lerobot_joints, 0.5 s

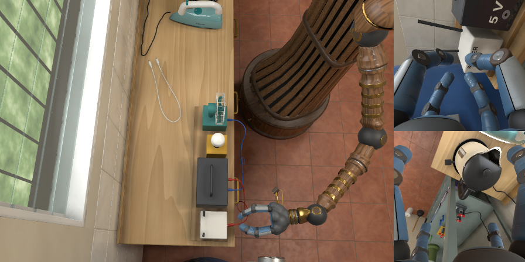R joints -18 104 73 139 -109 -92 -81, 333 -509 345, 5 0 -100, 75 -66 4, 195, tips 0 -110 179, 109 0 179, 0 109 179, -109 0 179. L joints 92 47 -72 78 112 -44 -17, 746 678 133, 93 -31 -22, -38 -72 -58, 36, tips 0 28 179, 27 0 179, 0 -28 179, -28 0 179. Torso joints 332. Base. Camera 960 671 1560, -13 -28 -95, -92 39 1
{"right_j1.pos": -18.4, "right_j2.pos": 103.8, "right_j3.pos": 72.9, "right_j4.pos": 138.5, "right_j5.pos": -109.2, "right_j6.pos": -92.5, "right_j7.pos": -80.9, "right_grip.pos": 100, "right_thumb_x.pos": 0.0, "right_thumb_y.pos": -109.6, "right_thumb_z.pos": 178.9, "right_index_x.pos": 109.4, "right_index_y.pos": 0.0, "right_index_z.pos": 179.0, "right_middle_x.pos": 0.0, "right_middle_y.pos": 109.4, "right_middle_z.pos": 179.0, "right_ring_x.pos": -109.4, "right_ring_y.pos": 0.0, "right_ring_z.pos": 179.0, "left_j1.pos": 91.5, "left_j2.pos": 47.2, "left_j3.pos": -72.1, "left_j4.pos": 77.9, "left_j5.pos": 111.6, "left_j6.pos": -44.1, "left_j7.pos": -17.1, "left_grip.pos": 18, "left_thumb_x.pos": 0.0, "left_thumb_y.pos": 27.7, "left_thumb_z.pos": 178.9, "left_index_x.pos": 27.4, "left_index_y.pos": -0.1, "left_index_z.pos": 178.9, "left_middle_x.pos": 0.2, "left_middle_y.pos": -27.9, "left_middle_z.pos": 178.9, "left_ring_x.pos": -27.8, "left_ring_y.pos": 0.0, "left_ring_z.pos": 179.0, "t1.pos": 332.0, "forward.pos": 0.0, "left.pos": 0.0, "turn_left.pos": 0.0}

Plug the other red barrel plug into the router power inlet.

{"right_j1.pos": -18.3, "right_j2.pos": 103.9, "right_j3.pos": 72.8, "right_j4.pos": 138.5, "right_j5.pos": -109.3, "right_j6.pos": -92.5, "right_j7.pos": -81.0, "right_grip.pos": 100, "right_thumb_x.pos": 0.0, "right_thumb_y.pos": -109.6, "right_thumb_z.pos": 178.9, "right_index_x.pos": 109.4, "right_index_y.pos": 0.0, "right_index_z.pos": 179.0, "right_middle_x.pos": 0.0, "right_middle_y.pos": 109.4, "right_middle_z.pos": 179.0, "right_ring_x.pos": -109.4, "right_ring_y.pos": 0.0, "right_ring_z.pos": 179.0, "left_j1.pos": 86.1, "left_j2.pos": 43.6, "left_j3.pos": -67.6, "left_j4.pos": 68.4, "left_j5.pos": 115.5, "left_j6.pos": -45.3, "left_j7.pos": -31.1, "left_grip.pos": 18, "left_thumb_x.pos": 0.0, "left_thumb_y.pos": 28.0, "left_thumb_z.pos": 179.3, "left_index_x.pos": 28.2, "left_index_y.pos": -0.1, "left_index_z.pos": 179.4, "left_middle_x.pos": 0.2, "left_middle_y.pos": -28.2, "left_middle_z.pos": 179.1, "left_ring_x.pos": -27.8, "left_ring_y.pos": 0.1, "left_ring_z.pos": 179.3, "t1.pos": 331.2, "forward.pos": 0.1, "left.pos": 0.0, "turn_left.pos": 0.0}
